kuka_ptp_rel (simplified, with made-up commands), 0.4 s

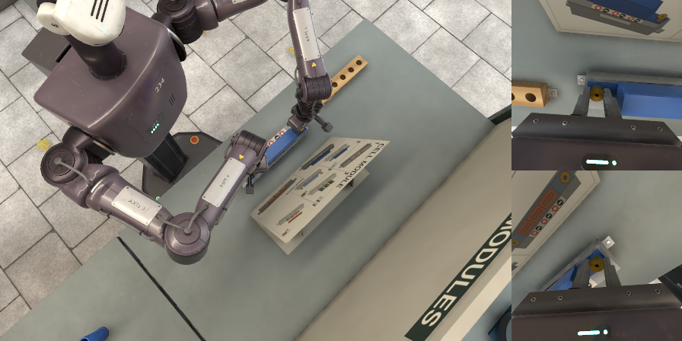R joints 90 5 -109 99 -72 -3 58, 371 37 890, 0 0 -100, -82 -58 0, 23. L joints 95 54 -116 105 -68 -3 -59, 447 269 890, 0 1 -100, -32 -95 0, 23. Torso joints 774. Base. Camera 520 -192 1976, -12 22 -97, 88 48 0

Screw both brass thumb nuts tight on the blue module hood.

R: PTP_REL {A1 0.41, A2 0.08, A3 0.34, A4 0.30, A5 -0.36, A6 0.43, A7 45.41}
R: GRIP(0.0)
L: PTP_REL {A1 4.57, A2 -0.93, A3 -5.40, A4 1.03, A5 2.54, A6 1.74, A7 -43.51}
L: GRIP(0.0)
SET_torso({t1 -4.0})
